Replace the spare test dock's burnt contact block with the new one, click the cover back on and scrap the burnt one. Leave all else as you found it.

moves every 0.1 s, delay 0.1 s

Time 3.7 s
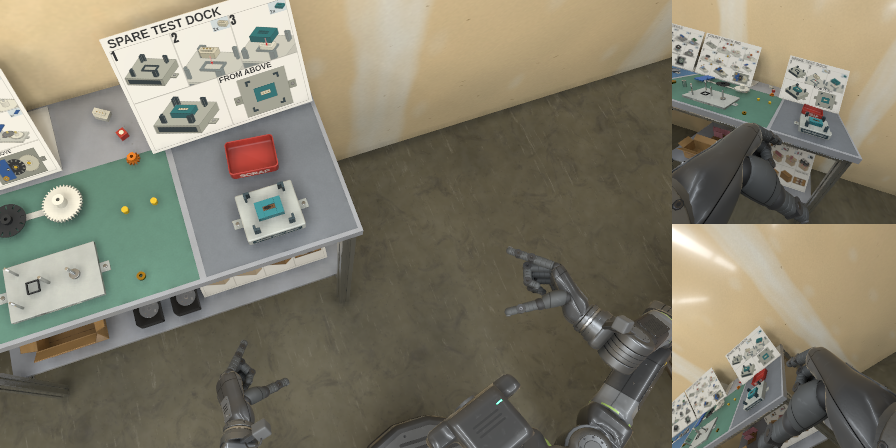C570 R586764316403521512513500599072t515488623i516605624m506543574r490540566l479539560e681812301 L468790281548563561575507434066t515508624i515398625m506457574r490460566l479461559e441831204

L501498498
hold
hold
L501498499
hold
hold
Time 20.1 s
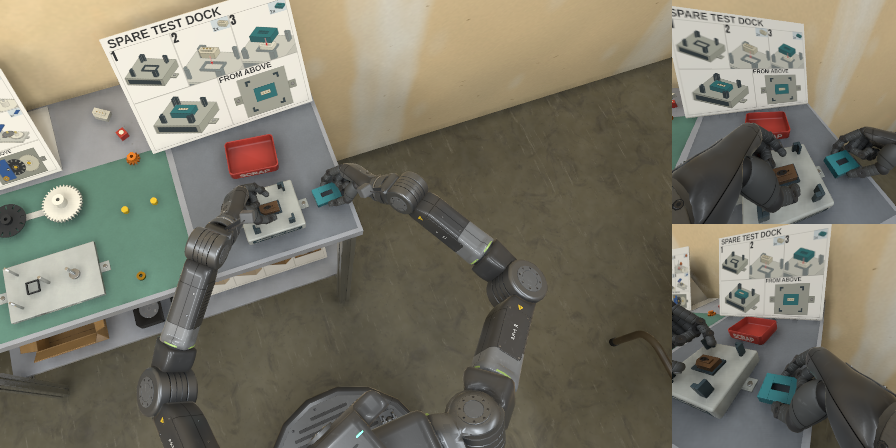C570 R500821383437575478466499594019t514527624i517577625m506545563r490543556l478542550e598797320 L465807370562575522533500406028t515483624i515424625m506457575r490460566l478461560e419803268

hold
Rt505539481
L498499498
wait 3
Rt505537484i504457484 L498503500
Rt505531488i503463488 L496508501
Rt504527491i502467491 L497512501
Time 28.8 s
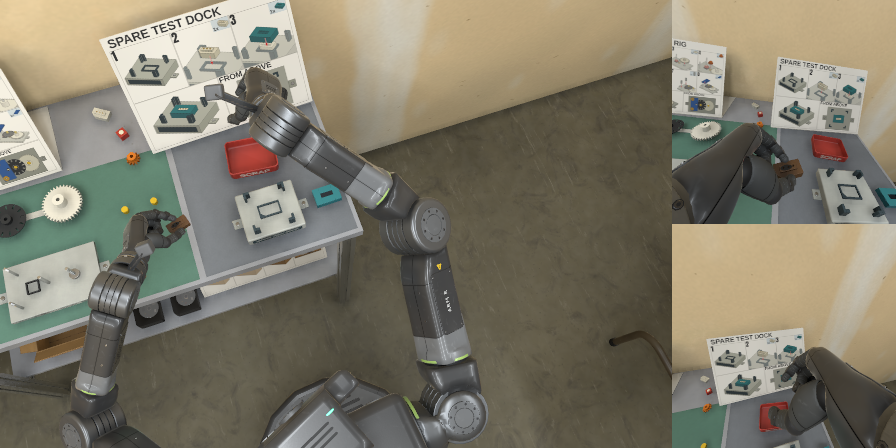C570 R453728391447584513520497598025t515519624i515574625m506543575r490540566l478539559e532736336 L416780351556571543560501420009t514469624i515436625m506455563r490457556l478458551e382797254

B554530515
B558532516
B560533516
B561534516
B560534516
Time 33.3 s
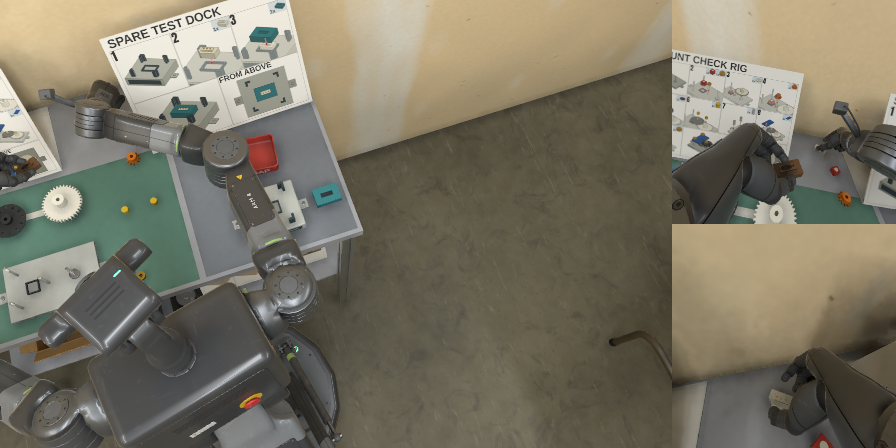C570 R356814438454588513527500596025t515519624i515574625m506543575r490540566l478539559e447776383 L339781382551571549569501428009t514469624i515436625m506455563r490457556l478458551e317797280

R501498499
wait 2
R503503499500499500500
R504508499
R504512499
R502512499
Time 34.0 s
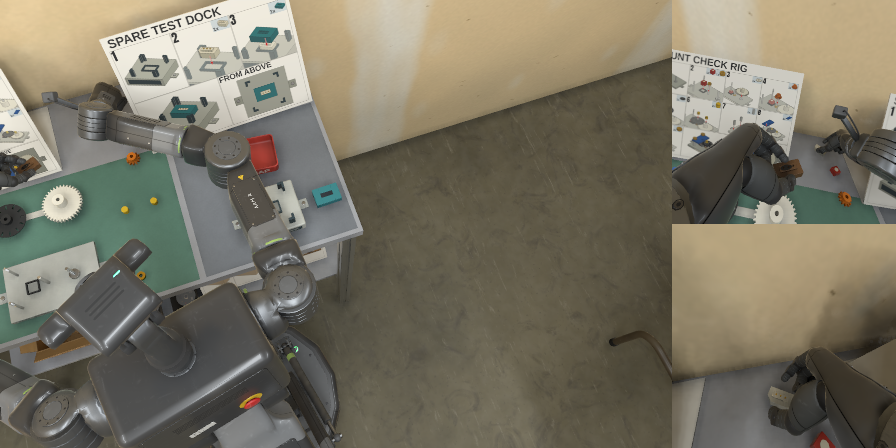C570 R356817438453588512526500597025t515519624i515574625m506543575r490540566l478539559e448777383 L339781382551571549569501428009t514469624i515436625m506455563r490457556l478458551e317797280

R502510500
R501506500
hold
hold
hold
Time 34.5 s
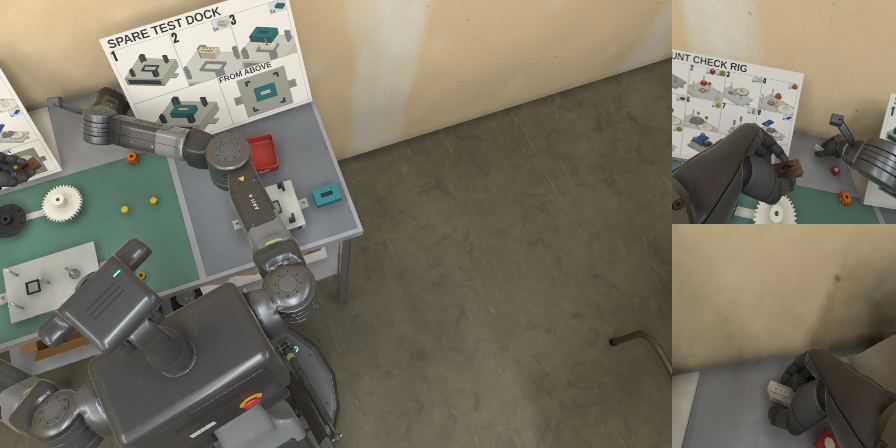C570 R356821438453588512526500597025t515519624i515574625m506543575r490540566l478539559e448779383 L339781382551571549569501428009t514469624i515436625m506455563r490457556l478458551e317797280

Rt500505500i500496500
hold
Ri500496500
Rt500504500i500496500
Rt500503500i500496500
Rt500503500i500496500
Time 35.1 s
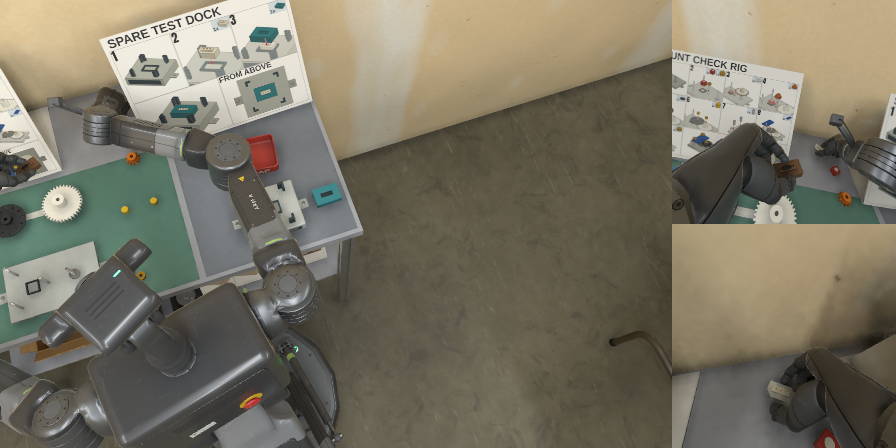C570 R356821438454588512526500597016t515525624i515569625m506543575r490540566l478539559e448779383 L339781382551571549569501428009t514469624i515436625m506455563r490457556l478458551e317797280

Rt500504500i500495500
hold
Rt500504500i500495500
Rt500501500i500499500
Rt501507498i501492498m500500498r500500499l501500499
Rt501515496i502485495m500500497r500500497l501501497
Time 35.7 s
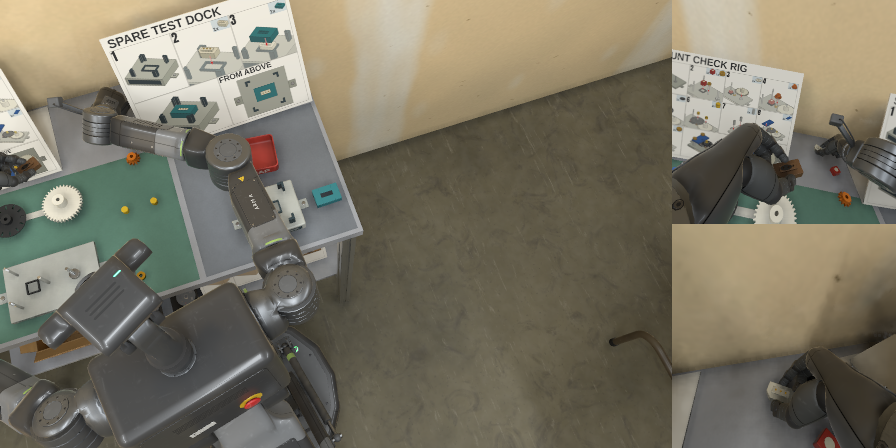C570 R356821438453588512526500597011t515528625i515565626m506543575r490540566l478539559e448779383 L339781382551571549569501428009t514469624i515436625m506455563r490457556l478458551e317797280

Rt502519494i503481493m500500497
Rm500500497r500500497
R502498499t502520493i503481493m500500497r500500497l501500498
R502495499m500500497l500500498
R502492500m500500497r500500497l500500498
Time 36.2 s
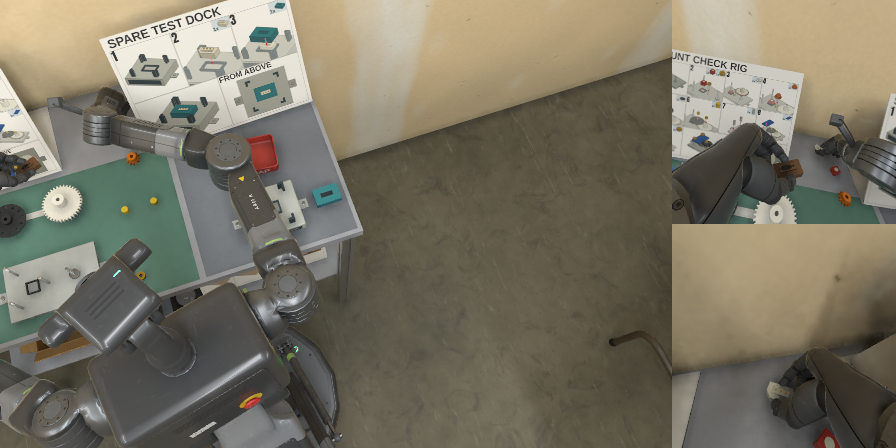C570 R356820438454588512526500597008t515530624i516563625m506544569r490540561l479540555e449779383 L339781382551571549569501428009t514469624i515436625m506455563r490457556l478458551e317797280

R501489500m500500497r500501497l500500498
R501488500
R501488499m500500497r500501498l500501498
R501490499
Rt501519494m500500497r500501498l500501498
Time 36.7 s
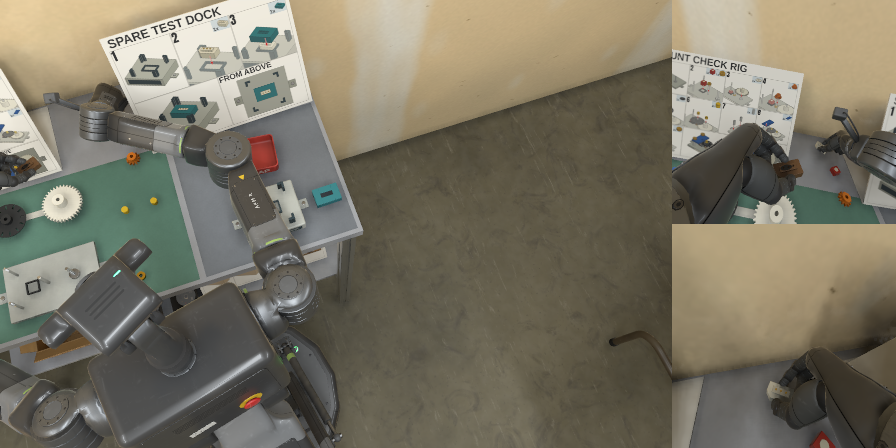C570 R356815438453588512526500597008t515530624i516563625m507544565r490541558l478541552e449776383 L339781382551571549569501428009t514469624i515436625m506455563r490457556l478458551e317797280

hold
hold
R501489499t502519494m500501499r499501499l500501500
R499480497501499500500
R494475492502497501500
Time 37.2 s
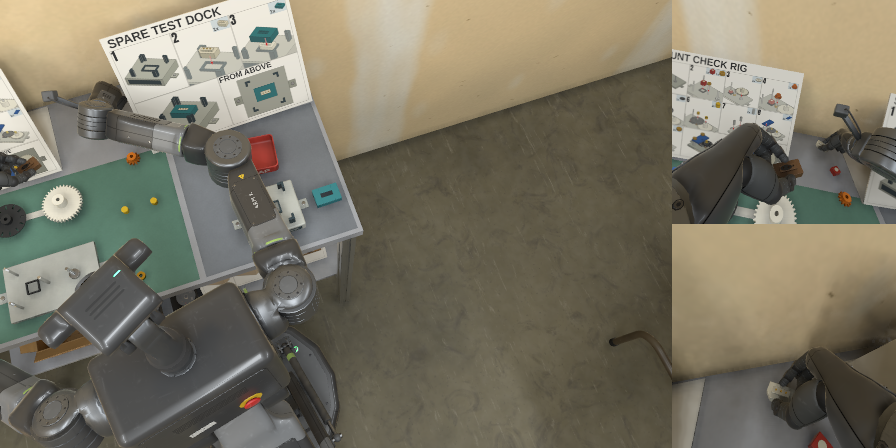C570 R356812438453588513525500597009t515530624i516563625m507544563r490542556l478542551e448774384 L339781382551571549569501428009t514469624i515436625m506455563r490457556l478458551e317797280

R490479485504495502500
R488484476506493503500
R491488469507492504500
R501488465506490504500
R513485465505489503500e529505511 Lt503481494i503517494
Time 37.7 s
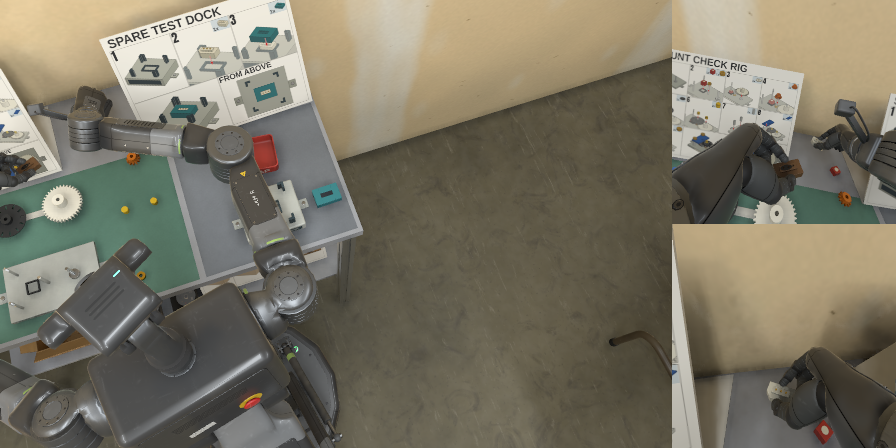C570 R351804425448584514513491599009t515530624i516563625m507545563r489543556l478542551e452772385 L338781382551571549569501428009t514469624i515436625m506455563r490457556l478458551e317797280

R522482468503488502500e536501513
R528481470501487501500
R533480471500486500500
R537479470499484499500
R543480468498482497500
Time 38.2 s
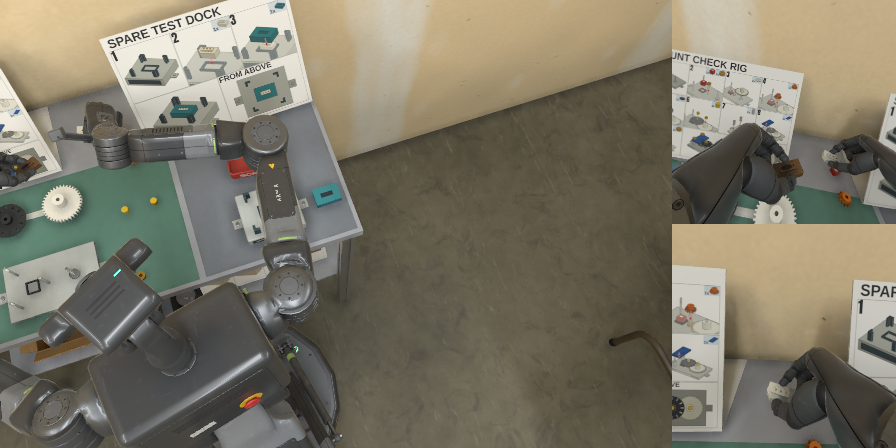C570 R364795410444583505491488599009t515530624i516563625m507545563r489543556l478542551e472771391 L339780382551571549569501427009t515469624i515436625m506455563r490457556l478458551e317797280

R549481467497479496500
R553484465497478495500
R555488465497478494500
R555492466498480494500
R553495468498483495500
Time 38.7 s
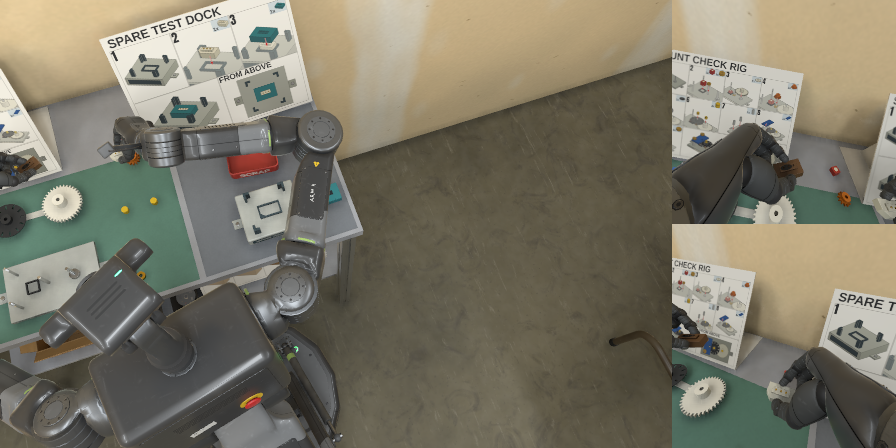C570 R387789393452587485460493591009t515530624i516563625m507545563r489543556l478542551e494768391 L339780382551571549569501427009t515469624i515436625m506455563r490457556l478458551e317797280

R543497473499488497500
R531498480499492499500
R516499489
hold
hold
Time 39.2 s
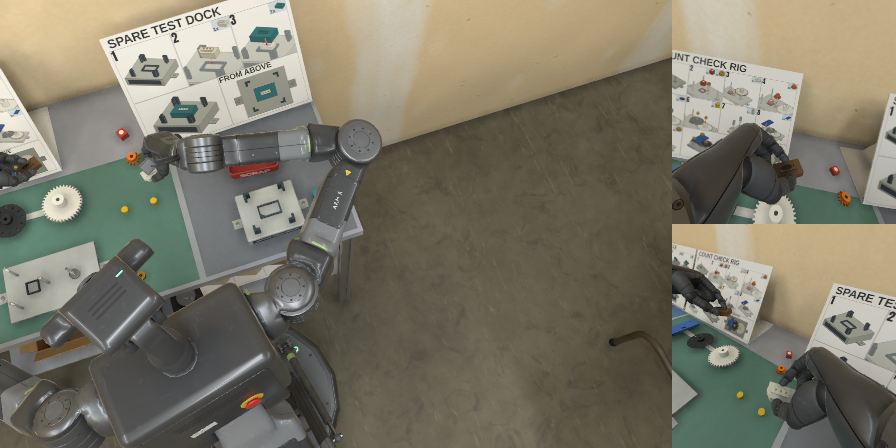C570 R404788383457588477447496584009t515530624i516563625m507545563r489543556l478542551e513767386 L339780382551571549569501428009t515469624i515436625m506455563r490457556l478458551e317797280

hold
hold
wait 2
B494496496
B484489489
B472480481
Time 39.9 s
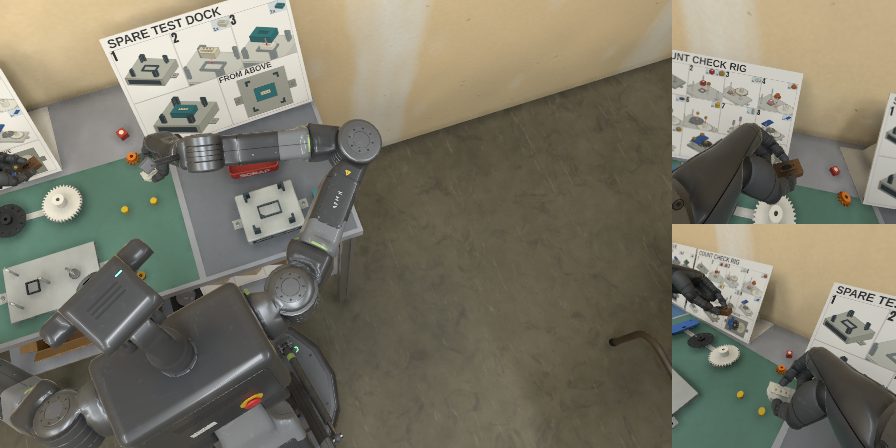C570 R405789383458588477447497585009t515530624i516563625m507545563r489543556l478542551e518767384 L340781382551571549568501427009t515469624i515436625m506455563r490457556l478458551e320797281

B462473475
B454468470
B448465467
B447465466
B449466466
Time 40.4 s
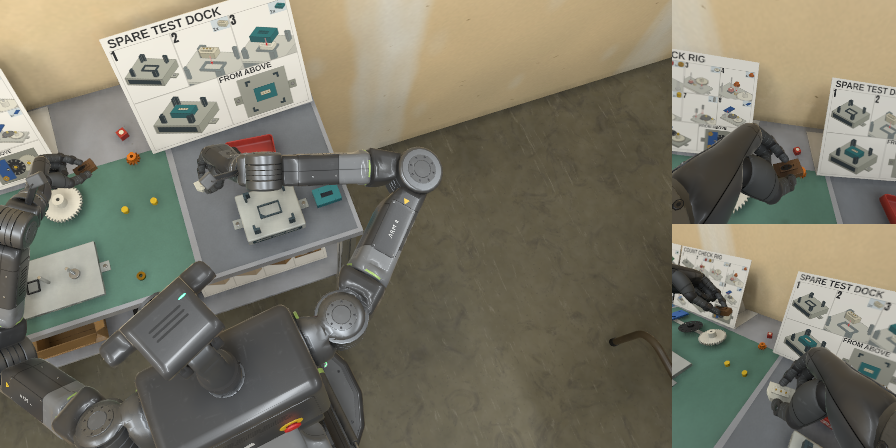C570 R442788374455588482456496590009t515530624i516563625m507545563r489543556l478542551e555767363 L378780379555571543561501420009t515469624i515436625m506455563r490457556l478458551e348797281

B452468468
B459472473
B468478479
B480486487
R496500501500500499500 B492494494
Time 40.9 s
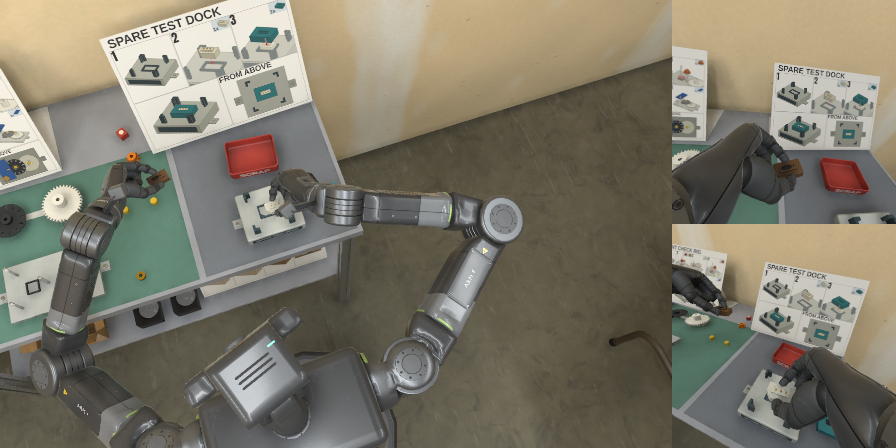C570 R476788362453587487465496594009t515530624i516563625m507545563r489543556l478542551e584767342 L413780374559571538553502415009t515469624i515436625m506455563r490457556l478458551e370797279

hold
hold
hold
hold
hold
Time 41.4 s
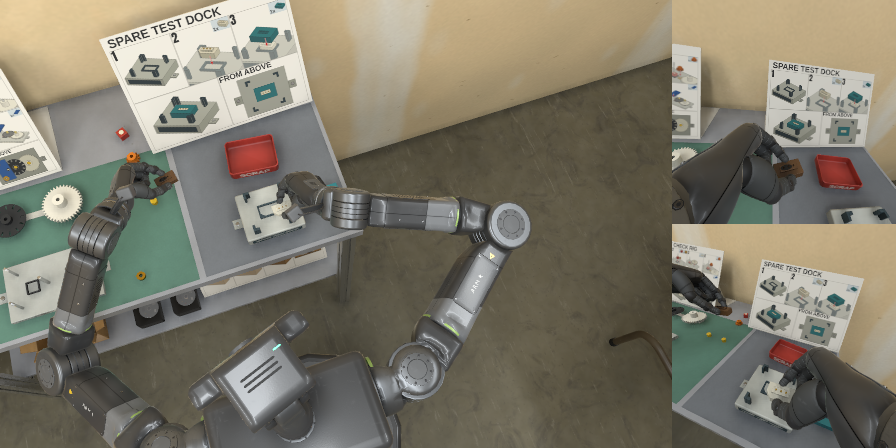C570 R476789362454588486465497594009t515530624i516563625m507545563r489543556l478542551e584767342 L412781375560571537552501415009t515469624i515436625m506455563r490457556l478458551e370797280

hold
hold
hold
hold
hold
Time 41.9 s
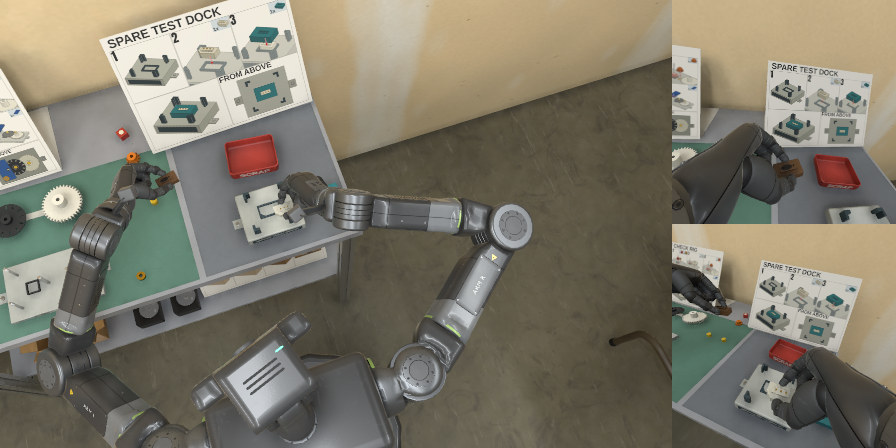C570 R477788362454588487465496594009t515530624i516563625m507545563r489543556l478542551e584767342 L413781374560571537552501415009t515469624i515436625m506455563r490457556l478458551e370797280

R491508507499501500500t503519494r500501500
R482518515498503500500
R475525520498503500500
R475525521499503500500
R482527515500502499500
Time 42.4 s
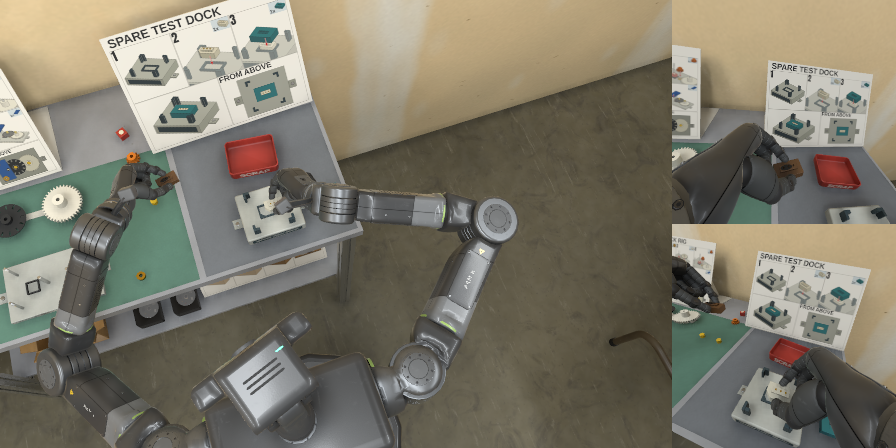C570 R468797369454588486469499595009t516530624i516563625m507545563r490543556l478542551e576772347 L413781374560571537552501415009t515469624i515436625m506455563r490457556l478458551e370797280

R490529508
R497526502
R500521500
R501511499
hold
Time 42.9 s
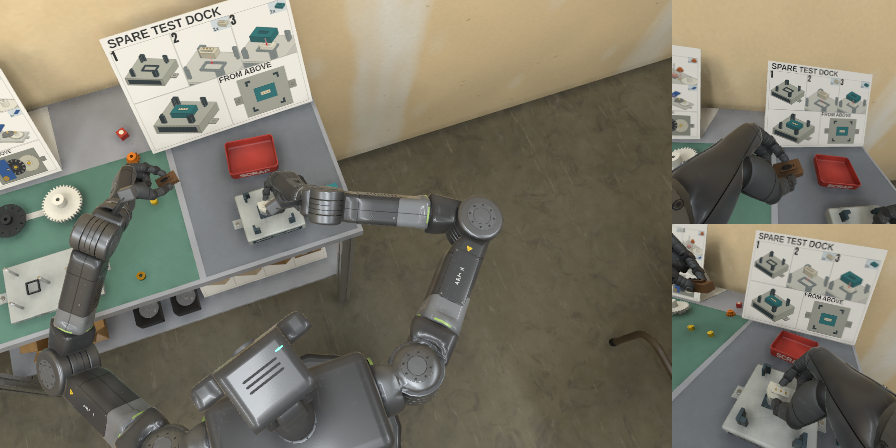C570 R466809372455588486469499595009t516530624i516563625m507545563r490543556l478542551e574777347 L413780374560571537552501415009t515469624i515436625m506455563r490457556l478458551e370797280

hold
R500499499
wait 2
R501503500494499501500
R501506501488498502500
R501506502490498502500
R500504501
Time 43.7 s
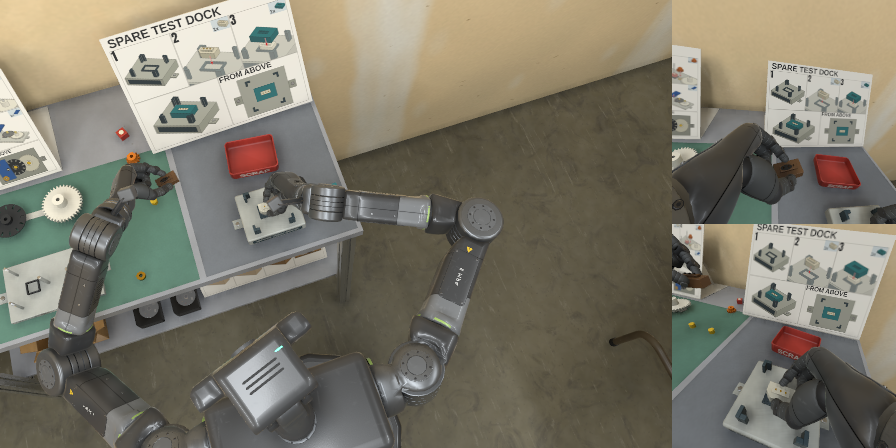C570 R466811372453585477468508594009t516530624i516563625m507545563r490543556l478542551e574778347 L413781374560571537552501415009t515469624i515436625m506455563r490457556l478458551e370797280

R500501499499500501500
R501500499
R502499501
R502500503501500500500
R502500502504500499500
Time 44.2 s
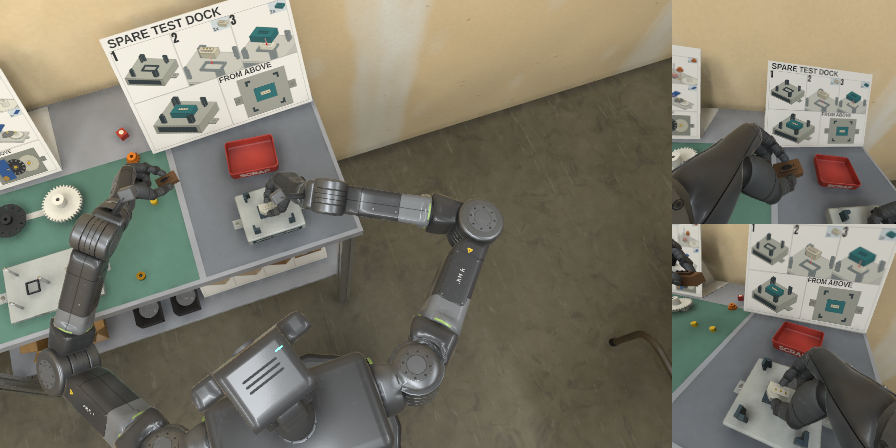C570 R466812372452584475468509594009t516530624i516563625m507545563r490543556l478542551e575779347 L413780374560571537552501415009t515469624i515436625m506455563r490457556l478458551e370797280

R501500499507500499500
R500501498508500498500
R500501497508500498500
R499501497
hold
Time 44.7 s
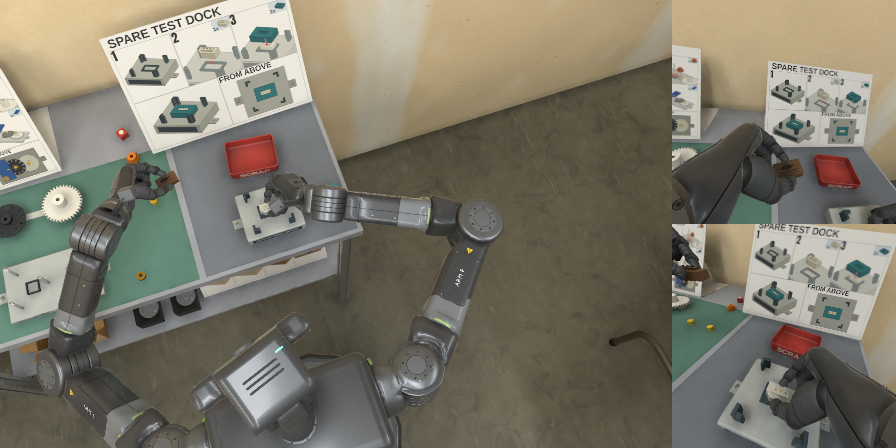C570 R466813372455588485467499594009t516529624i516563625m507545563r490543556l478542551e574779347 L413781374560571537552501415009t515469624i515436625m506455563r490457556l478458551e370797280

R500500498
Rt501520494i503482494
hold
hold
Rt500510497i501490497
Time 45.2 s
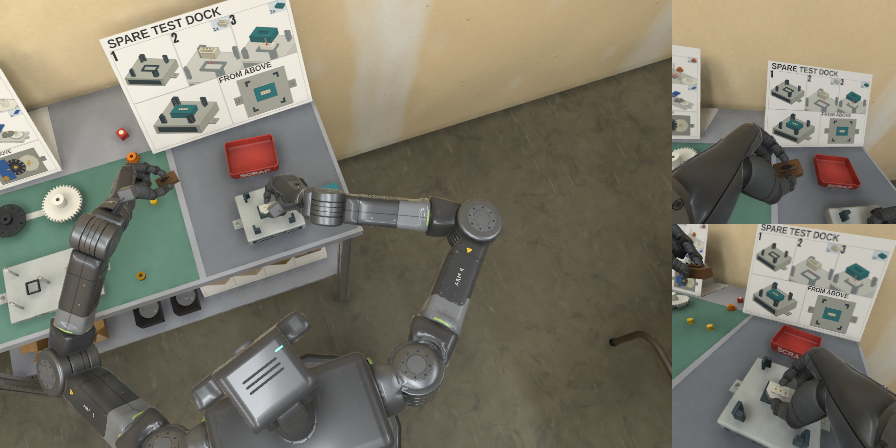C570 R466813372455588485467499595009t516530624i516563625m507545563r490543556l478542551e574779347 L413780374560571537552501415009t515469624i515436625m506455563r490457556l478458551e370797280

Rt500499500i499499500
Ri499500500
Rt500498500i500501500
Rt500499500i500502500
Rt500498500i500503500
Rt500494500i500507500m500499504r500498503l501498502
R500499499t500495500i500507500m500498507r500499503l500499503
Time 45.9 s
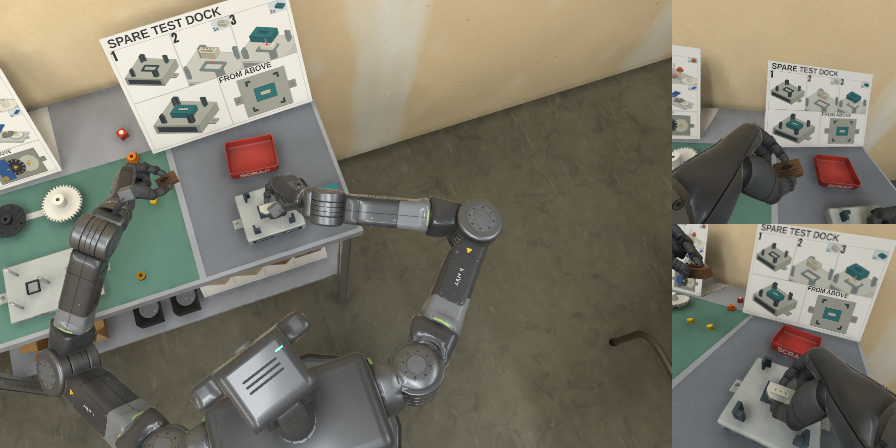C570 R466813372455588485467499595014t516526624i515566625m507545563r490543556l478542551e574779347 L413781374560571537552501415009t515469624i515436625m506455563r490457556l478458551e370797280

Ri500504500m500498508r500498507l501498505
Rm500500506
R500495499t500496500i500504500m500501505r500500504
R500488499t500490500i500510500r500500502l500500502
R501480499t500487500i500513500r500500502 Lt501481493
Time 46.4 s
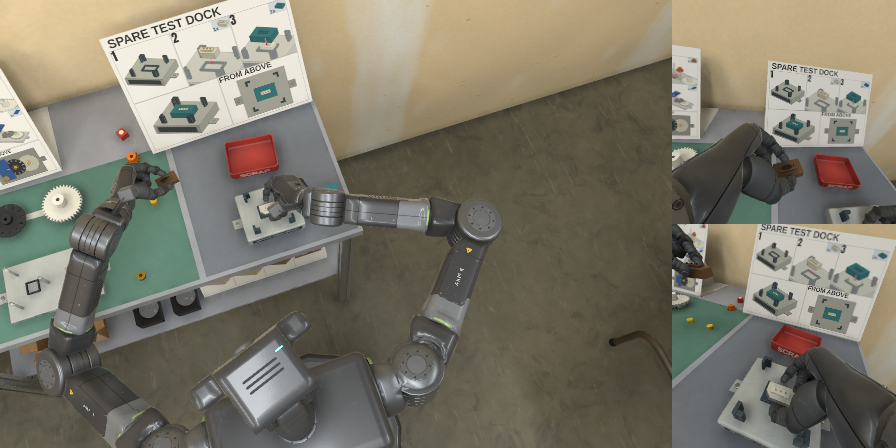C570 R466812372455588485467499595023t515520624i515574626m507543573r490541563l479539557e574779347 L413781374560571537552501415009t515469624i515436625m506455563r490457556l478458551e370797280

R503475500500500501500l500500502e501486501
R507475502500500502500
R513479504499500504500r500499501
R523489507497499506500l501500501
R534500512495499508500
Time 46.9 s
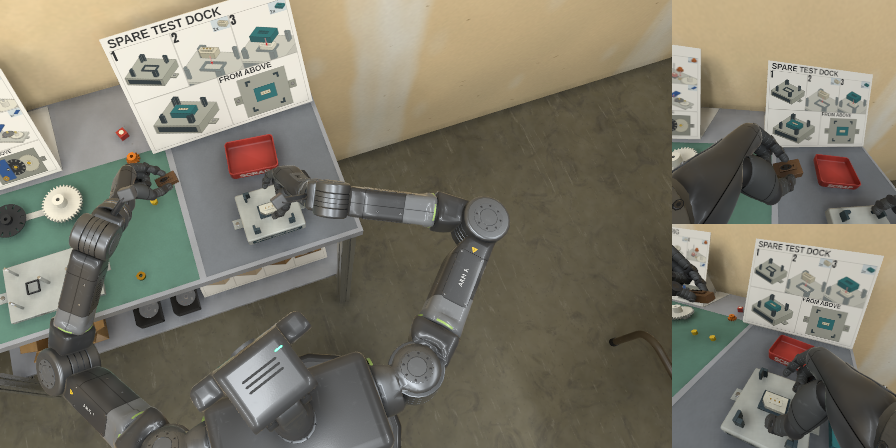C570 R469802373452586484467499595041t516508624i515585626m507544574r490540565l478539559e580774344 L413781374560571537552501415008t514469624i515436625m506455563r490457556l478458551e370797280

R544506515495499509500
R552506517496500510500
R552504516497500508500
R546505514499501506500
R533510510500501503500
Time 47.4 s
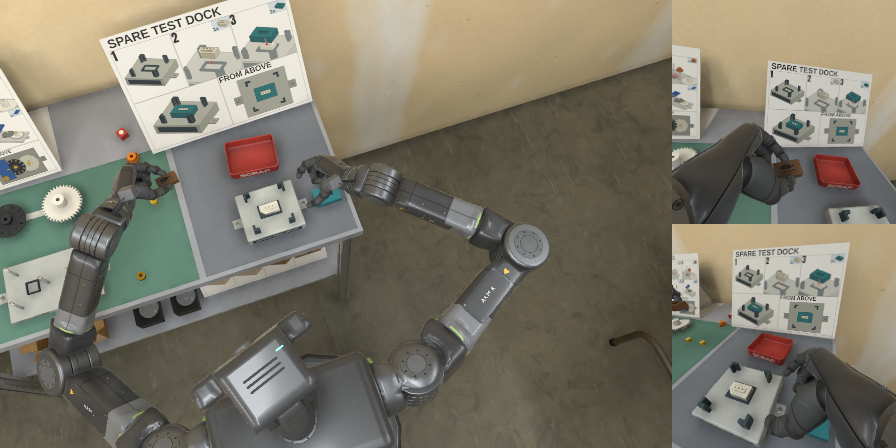C570 R492804381440577478467501594041t516508624i515585626m507544574r490540566l479539559e599776329 L413780374560571537552501415008t514469624i515436625m506455563r490457556l478458551e370797280

R521517506500501502500
R511521503 Lt503482494i503518494
R505522501
R501516500
R500507499
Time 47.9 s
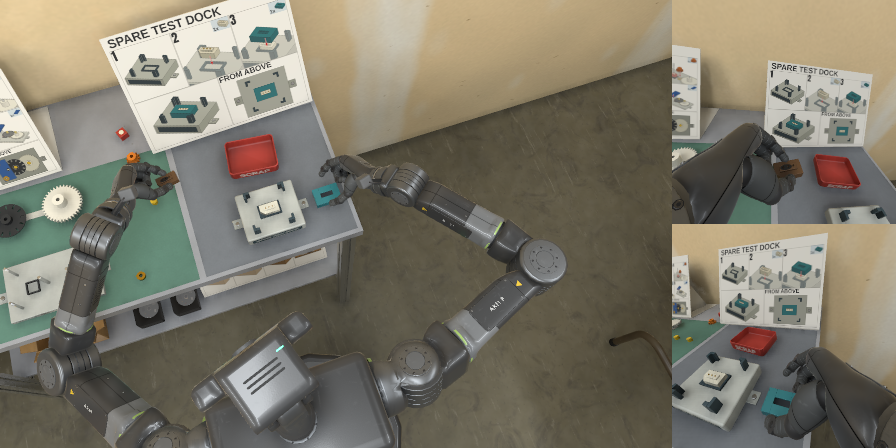C570 R500813383438575479468500595041t516508624i515585626m507544574r490540566l479539559e602778325 L413781374560571537552501415008t514469624i516436625m506455563r490457556l478458551e370798280

hold
hold
hold
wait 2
R498498499
hold
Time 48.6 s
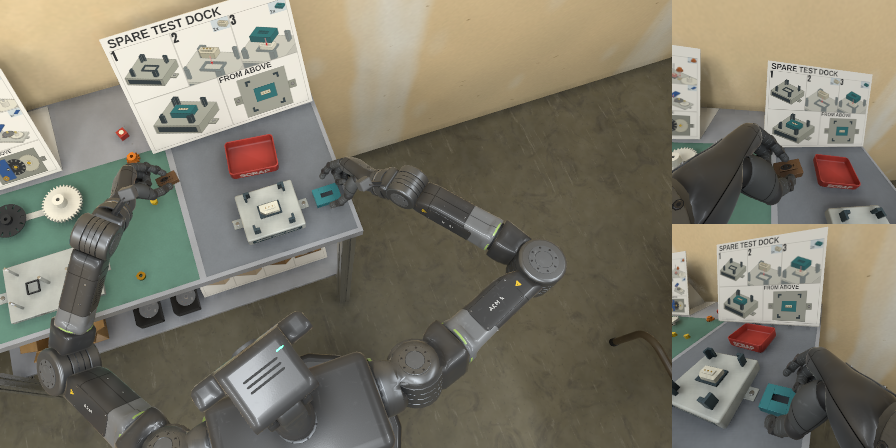C570 R500815384438575479468500595041t516508624i515585626m507544574r490540566l479539559e603778325 L413780374560571537552501415008t514469624i516436625m506455563r490457556l478458551e370797280

hold
hold
R500503498500499500500
R500508497
R500512498500499500500
R499512499e499500501
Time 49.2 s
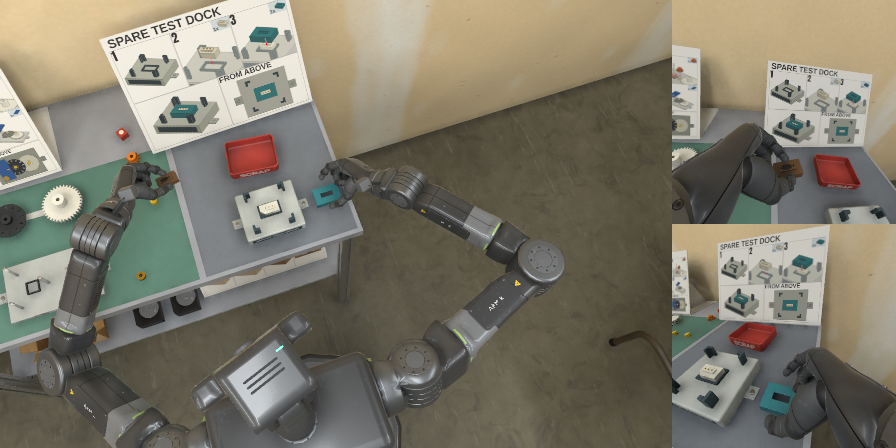C570 R500816383438575478467500594041t516508624i515585626m507544574r490540566l479539559e602778325 L413780374560571537552501415008t514469624i516436625m506455563r490457556l478458551e370798280

R500510499
R500506499
R500503499 Lt504482494
hold
hold
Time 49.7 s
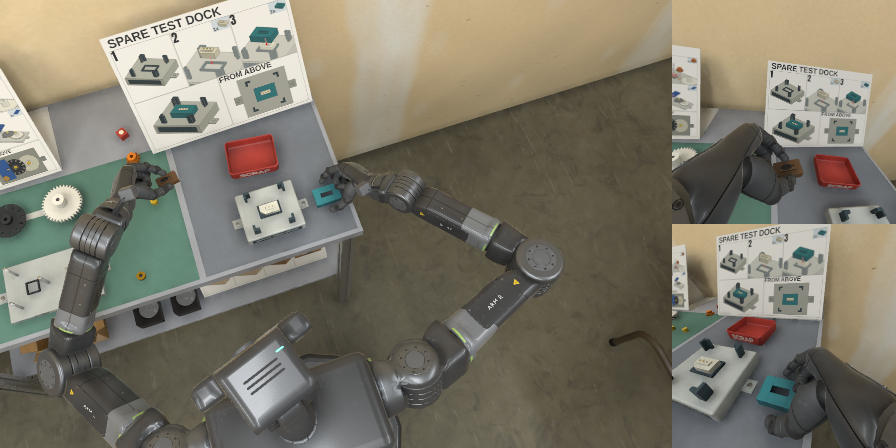C570 R500821383438575478466500594041t516508624i515585626m507544574r490540566l479539559e602779325 L413781374560571537552501415008t515469624i516436625m506455563r490457556l478458551e370797280

Rt500503500i500498500
Rt500505500i500495500
hold
Rt500504500i500495500
Rt500504500i500495500
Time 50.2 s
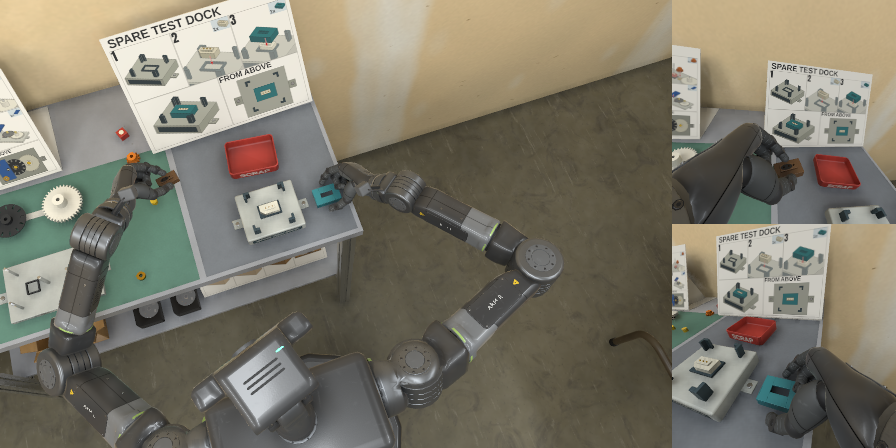C570 R499821383438575478466500594035t516512624i515581626m507544574r490540566l479539559e602779325 L413781374560571537552501415008t516469624i516436625m506455563r490457556l478458551e370797280

Ri500495500
Rt500503500i500495500
Rt500504500i500495500
Rt500504500i500495500
Rt500504500i500495500
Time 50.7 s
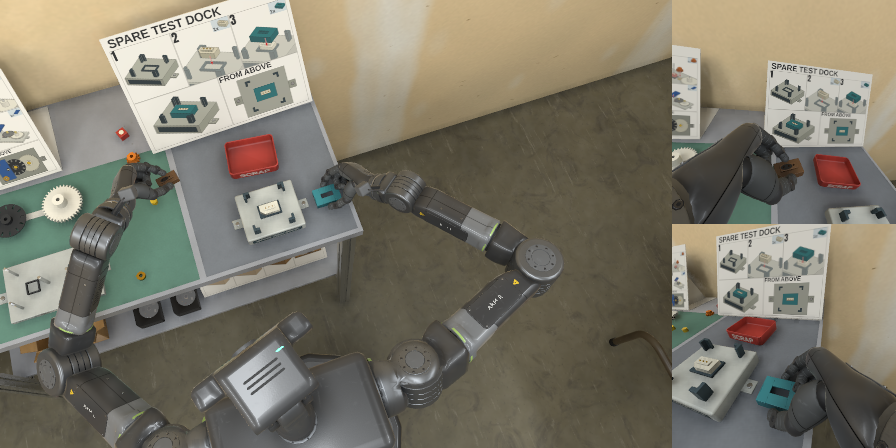C570 R499821383438575478466500594027t515517624i515574626m507544574r490540566l479539559e602779325 L413781374560571537552501415008t516469624i516436625m506455563r490457556l478458551e370797280

Rt500507499i500492498
Rt502524494i503476493m500500498r500501498l500500498
Rt504540486i506462484m500500497r500500497
Rt504545482i507458480m500500497l501500497
Rt504545481i507457479m500500497r500500497
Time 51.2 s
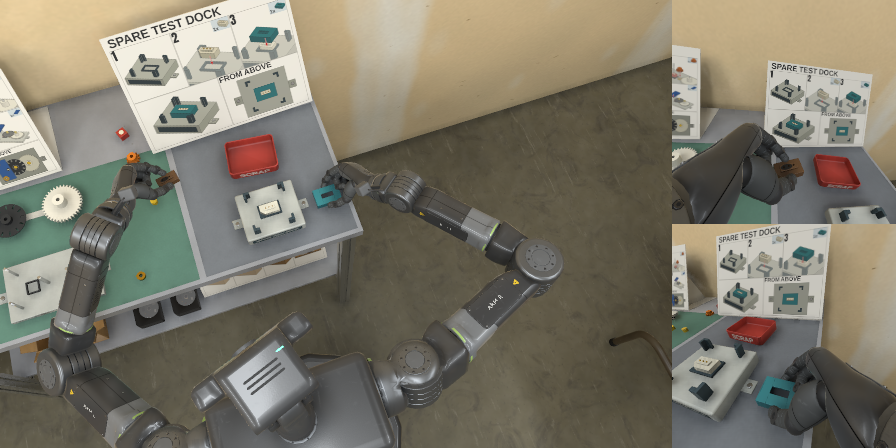C570 R500821383438575478467500594022t516520624i515571625m507544572r490540564l479539558e602779325 L413781374560571537552501415008t516469624i516436625m506455563r490457556l478458551e370797280

R500496499m500500497r500500497l501501498
R500494499m500500497l500500498
R500491499t505543482i507455478m500500497r500500497l500500498
R500489498 Lt501482494
R500488499m500500497r500501497l500501498
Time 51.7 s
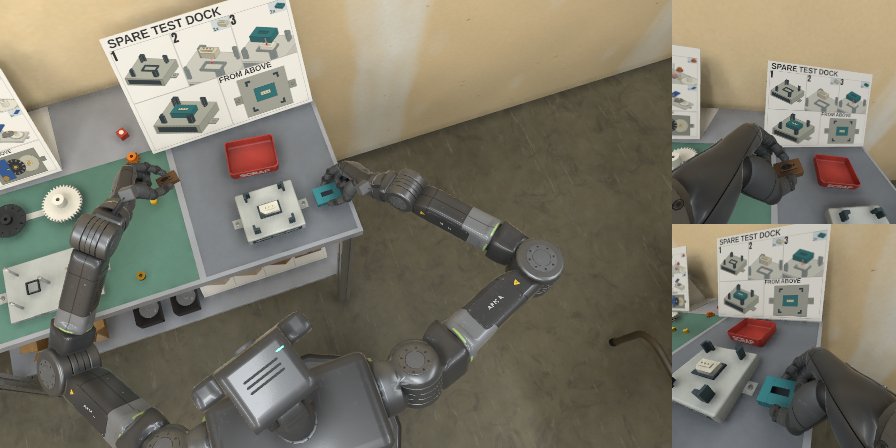C570 R500819383438575478467500594021t515522624i516572625m507544567r490540560l479540554e602778325 L413781374560571537552501415008t516469624i516436625m506455563r490457556l478458551e370797280

R499488499
Rm500500497r500501498l500501498
R499496499
hold
R500498499m500501499r500501499l500501499
hold
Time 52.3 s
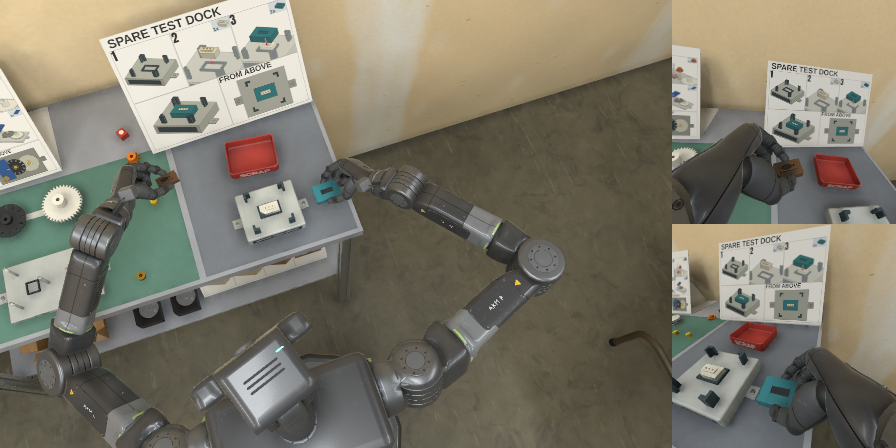C570 R500815383438575478467500594021t515522624i516572625m507544563r490541557l478542551e602777325 L413781374560571537552501415008t515469624i516436625m506455563r490457556l478458551e370797280

R500493498
R499484498i507455478r499501499
R494476497
R487474495
R474478491499500500500
R461484487
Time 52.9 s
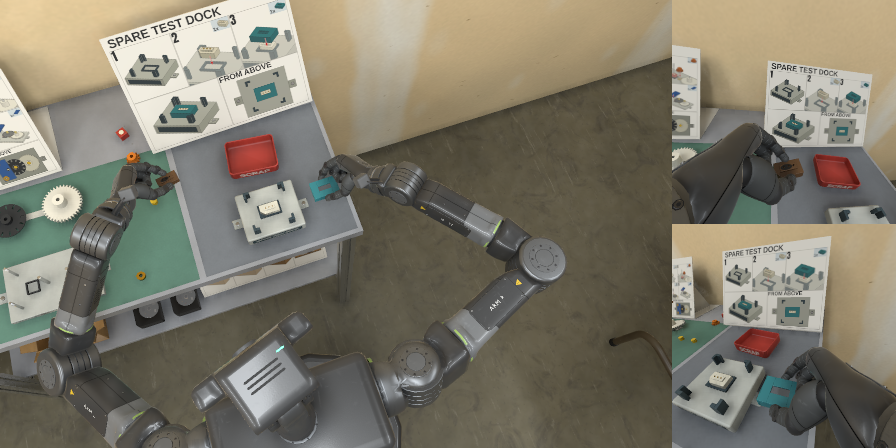C570 R497808382438575478467500594021t515522624i515572625m507545563r490542556l478542551e602776326 L413780374560571537552501415008t515469624i516436625m506455563r490457556l478458551e370797280

R450486482499501500500
R445482480e465499531
R450481481500502500500
R460487484500502499500
R472499488
